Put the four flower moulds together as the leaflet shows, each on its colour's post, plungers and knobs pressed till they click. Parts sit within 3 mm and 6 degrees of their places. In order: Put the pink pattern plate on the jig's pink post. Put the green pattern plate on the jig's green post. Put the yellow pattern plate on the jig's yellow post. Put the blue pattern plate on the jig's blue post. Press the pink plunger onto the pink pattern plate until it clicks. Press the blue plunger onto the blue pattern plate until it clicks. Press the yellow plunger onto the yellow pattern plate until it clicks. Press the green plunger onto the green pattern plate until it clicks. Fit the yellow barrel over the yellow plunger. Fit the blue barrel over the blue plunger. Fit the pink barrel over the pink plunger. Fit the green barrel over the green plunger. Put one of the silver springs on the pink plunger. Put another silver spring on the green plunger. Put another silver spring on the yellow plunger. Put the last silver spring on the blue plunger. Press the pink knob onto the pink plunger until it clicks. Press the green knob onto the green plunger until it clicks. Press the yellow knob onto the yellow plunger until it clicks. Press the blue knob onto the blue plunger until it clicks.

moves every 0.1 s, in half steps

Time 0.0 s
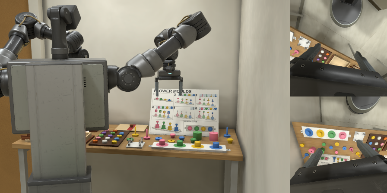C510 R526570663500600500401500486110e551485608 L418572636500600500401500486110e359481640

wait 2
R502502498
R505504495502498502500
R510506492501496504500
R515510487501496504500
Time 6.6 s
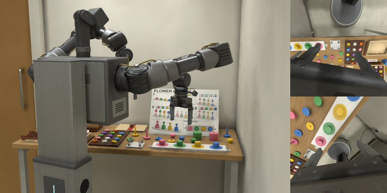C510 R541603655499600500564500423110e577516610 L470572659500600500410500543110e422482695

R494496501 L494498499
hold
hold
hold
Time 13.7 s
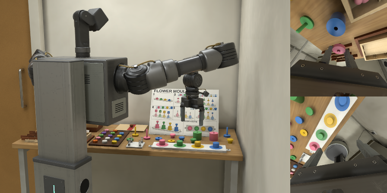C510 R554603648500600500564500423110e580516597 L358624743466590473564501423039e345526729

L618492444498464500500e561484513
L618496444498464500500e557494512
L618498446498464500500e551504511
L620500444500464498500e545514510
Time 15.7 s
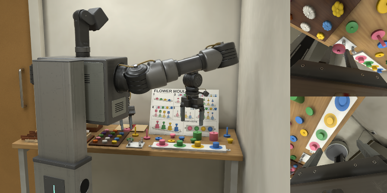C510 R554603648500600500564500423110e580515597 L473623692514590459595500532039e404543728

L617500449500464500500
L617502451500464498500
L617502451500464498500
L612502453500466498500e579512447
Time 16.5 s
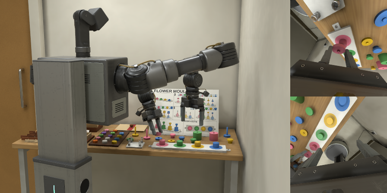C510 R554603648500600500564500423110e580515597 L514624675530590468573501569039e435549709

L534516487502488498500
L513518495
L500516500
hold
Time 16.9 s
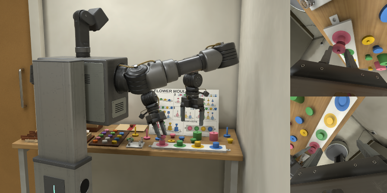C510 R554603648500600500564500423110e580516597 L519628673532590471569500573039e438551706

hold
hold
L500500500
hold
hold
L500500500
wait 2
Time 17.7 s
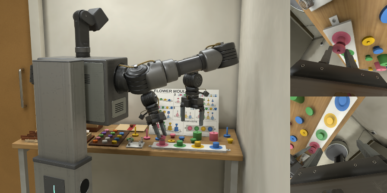C510 R554603648500600500564500423110e580516597 L519628673532590471569499573039e438551706

L499504506
L497506512
L497510512
L499512506
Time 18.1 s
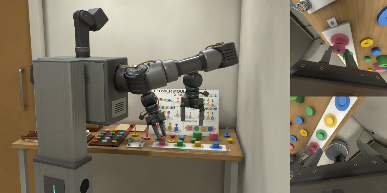C510 R554603648500600500564500423110e580516597 L518629675532590470569500572039e438552706

L500514500
L500514498
L500514500
L500514500
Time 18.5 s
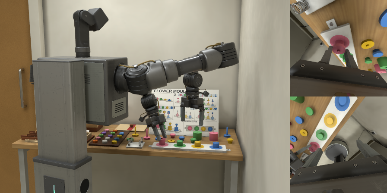C510 R554603648500600500564500423110e580516597 L519632675532590470569499572039e438554706

hold
L498510502
L498510502500500502500
hold
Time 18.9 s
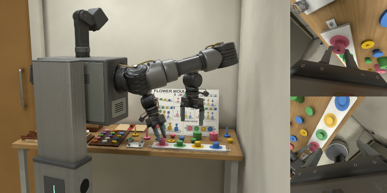C510 R554603648500600500564500423110e580516597 L519632675532590470569500573039e438554706

hold
L498510502502500502515
hold
hold
hold
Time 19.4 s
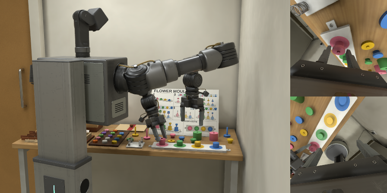C510 R554603648500600500564500423110e580516597 L518633675531590470569500573054e438555705

hold
hold
hold
hold
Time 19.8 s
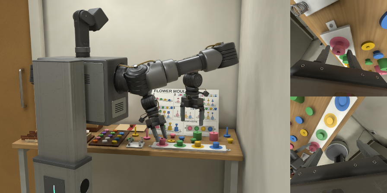C510 R554603648500600500564500423110e580516597 L518633675531590470569500573054e438554705

hold
L500472500498500500500
L496444501
L478418508
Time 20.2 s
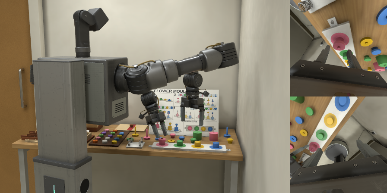C510 R554603648500600500564500423110e580516597 L518626675531590470569500573054e437552706

R495498503500502500460 L453416517
R476498517500510500460 L427424527
R449498536500518500460 L409444532
R423500555500526498460 L396462537e410480565
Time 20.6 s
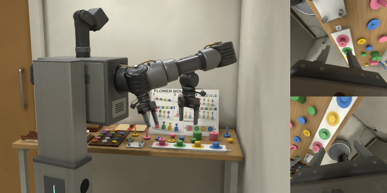C510 R550603651499600500560500420092e579515602 L507614679532590470569500573054e426544717

R408500568500532498466 L391474540e401482561
R401500571500536500500 L391482540
R401500571500538502500e447484611 L392488538
R403498571500538502500 L392492536
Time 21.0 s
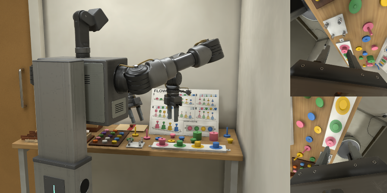C510 R532603664500600500540500408058e570512623 L486609686532590470569500573054e406542727

R401500571500538500500 L390498536
R399500570500538500500 L388502537
R401500571500536500500 L389500540
R403504571502536500500e420502587 L392500538
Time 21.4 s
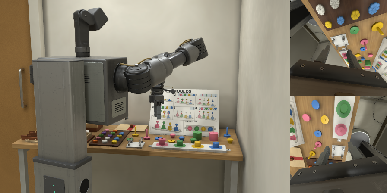C510 R510603680500600499513499401058e556511644 L462609695532590470569500573054e384542733

R403510569502536500500 L394500537
R403516569502538500500 L392500536
R405524570500536502500 L392500536
R408538568500536500500 L392500538e384490487
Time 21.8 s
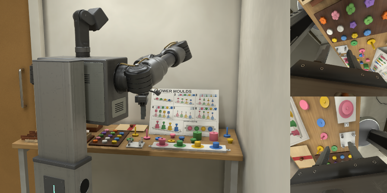C510 R491607694500600499488499401058e539514659 L441609702532590470569500573054e362542733

R413550563500536500500 L398500535e393488483
R423568555502538500500 L414500529
R437582546502536500500 L439500520
R458592532502534500500 L469500512
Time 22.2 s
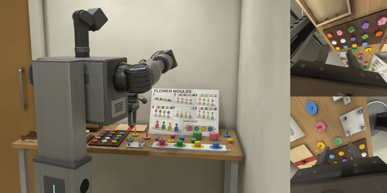C510 R476620704500600499464499407058e523526670 L425609707532590470569500573054e343541730

R477592520502530500500e465568519
R492576510502522500500
R499552504
R502524500500504500500 L500498498
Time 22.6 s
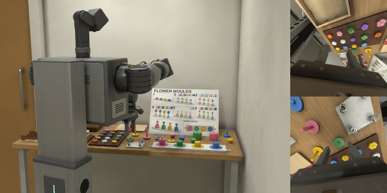C510 R474633706500600500452500412058e518537673 L425609707531590470569500573054e342541729

R500510498
hold
L500500500
hold
R500508500
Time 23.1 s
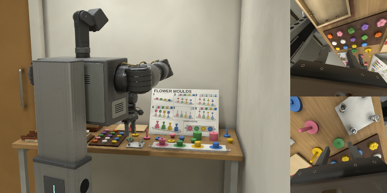C510 R474634706500600499452500412058e517538673 L425609707531590470569500573054e342541729

R500524502
R498536502
R498536500
R500526500502500500477
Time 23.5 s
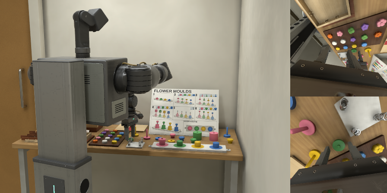C510 R474640706500600499452499412058e516542673 L425609707531590470569500573054e342541729

R500516498
R502506500
hold
hold
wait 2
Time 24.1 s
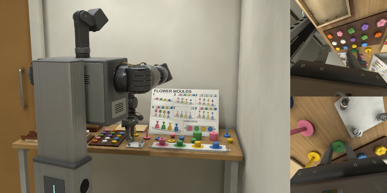C510 R474642706500600500452500412039e516543673 L425609707531590470569500573054e342541729

hold
R505472497
R511444494
R534424483
R558430467e565440473
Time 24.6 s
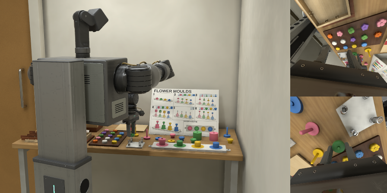C510 R476633705500600501452500412039e521537672 L425609707531590470569500573054e342541729

R585444455500500500500
R595460449
R600478446
R604484447
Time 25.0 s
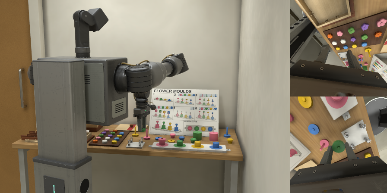C510 R494624696500600501452501412039e538529663 L425609707531590470569500573054e342541729

R604494447e588486435
R602498446e582490432
R602500444e577490427
R602500446
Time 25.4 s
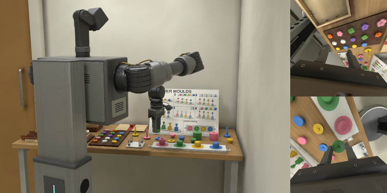C510 R514624685500600501452501412039e555527650 L425609707531590470569500573054e342541729

R602502446
R594502451
R588506453
R576506461
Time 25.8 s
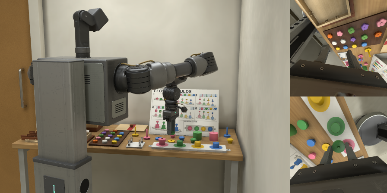C510 R533624676500600501452500412039e568528634 L425609707531590470569500573054e342541729

R558510469e529502453
R544514477e517502469
R525518487
R509520496
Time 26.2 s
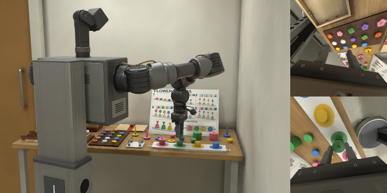C510 R542627671500600500452500412039e572528627 L425609707531590470569500573054e342541729

hold
hold
R500500500
hold
hold
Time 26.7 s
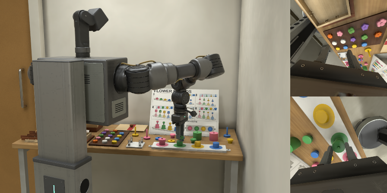C510 R542629671500600501452500412039e572530627 L425609707531590470569500573054e342541729

hold
R500502500
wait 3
R497502497
R495506497
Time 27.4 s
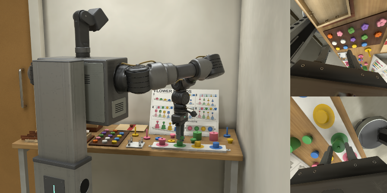C510 R542629671500600500452500412039e572530627 L425609707531590470569500573054e342541729

R495510497
R498512498
R500512500
R500512500
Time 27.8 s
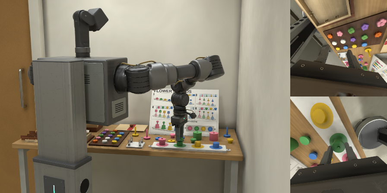C510 R541631670500600500452500412039e572531627 L425609707531590470569500573054e342541729

R500512500
R500514500
hold
R500506500
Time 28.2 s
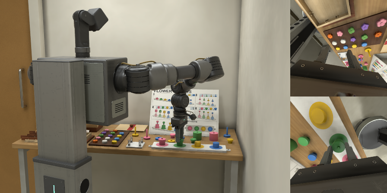C510 R541633670500600500452500412039e572533628 L425609707531590470569500573054e342541729

hold
hold
R500506500500500500515
hold
hold
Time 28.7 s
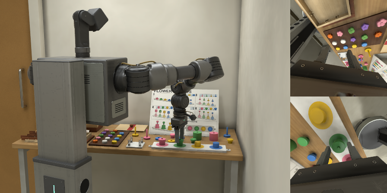C510 R541633670500600500452500412053e572533628 L425609707531590470569500573054e342541729

hold
hold
hold
hold
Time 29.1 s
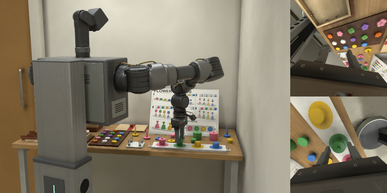C510 R541633670500600500452500412054e572533628 L425609707531590470569500573054e342541729

R500476500500498500504
R499448504500496500500
R493424521500488500500
R485422542500478500500
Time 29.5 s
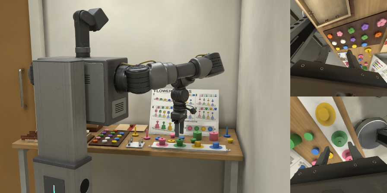C510 R541625672500600501455500411058e572528627 L425609707531590470569500573054e342541729

R476444573500472500500
R472474592498468500500e449476575
R471516596498470500500e443502584
R474544584500470500500e444522578
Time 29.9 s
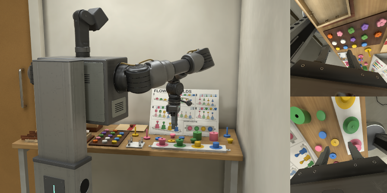C510 R535620690500600500476500403058e563523640 L425609707531590470569500573054e342541729

R482566553500474498500
R491570531502478498500
R498562510502486500500
R500544502502492500500
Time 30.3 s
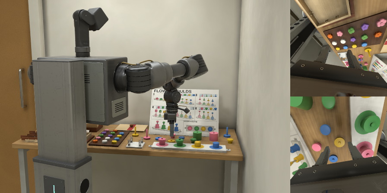C510 R533633695500600500489500401058e557531648 L425609707531590470569500573054e342541729

R500522500
hold
hold
hold
hold
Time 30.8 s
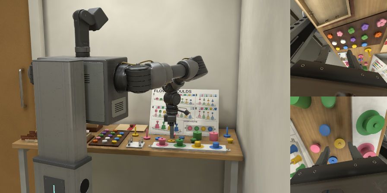C510 R533634695500600501490501401058e557533648 L425609707531590470569500573054e342541729

R497508497
R493516494
R493526494
R498528498
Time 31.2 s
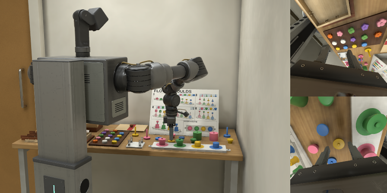C510 R532637695500600501490501401058e557535649 L425609707531590470569500573054e342541729

R500526500
R500520500500500500477
R500514500
R500508500
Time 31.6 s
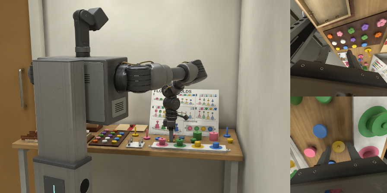C510 R532641695500600500489500401044e557538649 L425609707531590470569500573054e342541729

R500504500
hold
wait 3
R502472498498500500500
R508442493
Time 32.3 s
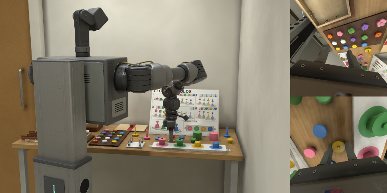C510 R533640695500600500490500401039e557538649 L425609707531590470569500573054e342541729

R525416479e525438469
R544416456e543436444
R567436437500500502500e553450425
R581462425e557468414
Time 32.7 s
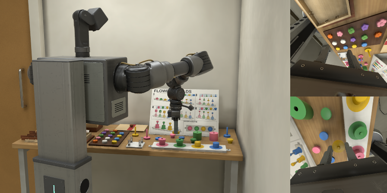C510 R540625688500600500490500401039e564526640 L424609707532590470569500573054e342541729

R588484423
R586496424
R574504430
R566506439
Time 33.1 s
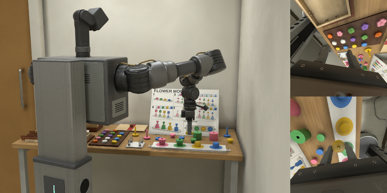C510 R557624673499600500490500401039e574525623 L425609707531590470569500573054e342541729

R553510452
R538516465
R521522480
R508520493
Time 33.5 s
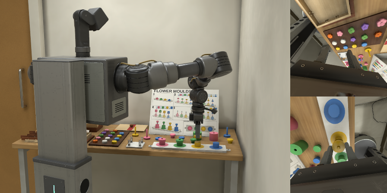C510 R565626666499600500490500401039e578527614 L425609707531590470569500573054e342541729

R502514500
hold
R500500500
hold
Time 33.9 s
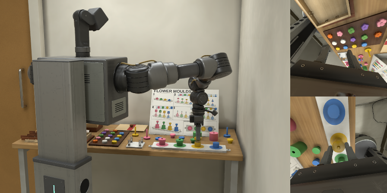C510 R565628666500600500490500401039e578528615 L425609707531590470569500573054e342541729

hold
R498508500
R496518499
R498520500
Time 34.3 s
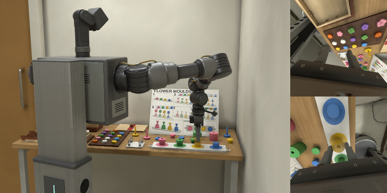C510 R565630666500600500490500401039e578529615 L425609707531590470569500573054e342541729

R500516500
R500514500
R500514500
R500508500
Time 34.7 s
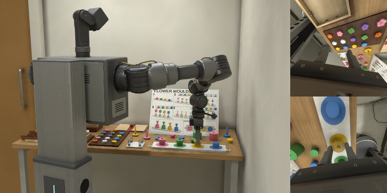C510 R565632666500600500490500401039e578531616 L425609707531590470569500573054e342541729

hold
hold
R500506500500500500515
hold
hold
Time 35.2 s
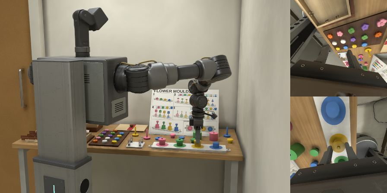C510 R565633666500600500490500401047e578531616 L425609707531590470569500573054e342541729

hold
hold
hold
hold
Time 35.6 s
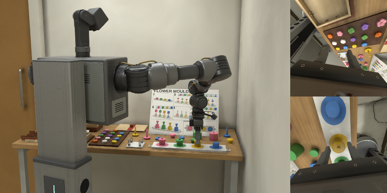C510 R565633666500600500490500401054e578531616 L425609707531590470569500573054e342541729

hold
R500472500500500500504
R495446503
R475428521
R450434540
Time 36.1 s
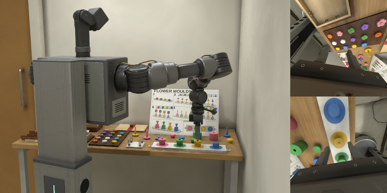C510 R563625667500600500489500401058e577527615 L425609707531590470569500573054e342541729

R429448563
R421468571
R417484574e453486586
R415492574e446490589
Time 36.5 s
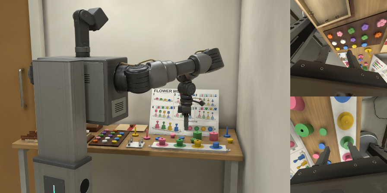C510 R549618680500600500490500401058e570523629 L425609707531590470569500573054e342541729

R415496574
R415502572
R417508574
R417516572
